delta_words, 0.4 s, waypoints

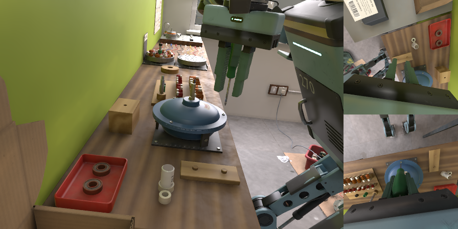R 184 148 714, 1 100 0, -1 0 -100, 27. L 108 129 416, -1 100 1, -84 -1 55, 22. Base. Camera 387, 4 42 91, 100 -9 0

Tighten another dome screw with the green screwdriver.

R near 1 ccw 17 close 27 L right 0 B500500500
